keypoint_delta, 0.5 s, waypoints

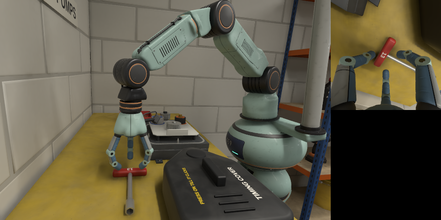R -88 260 494, 0 100 3, 18 3 -98, 56, tips 0 -36 147, 32 18 147, -31 18 146. Base. Camera 1161, 1 21 98, 100 -5 0

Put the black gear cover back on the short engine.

R540406483544501493459499502t500500500i501500500m501500500 B500500500
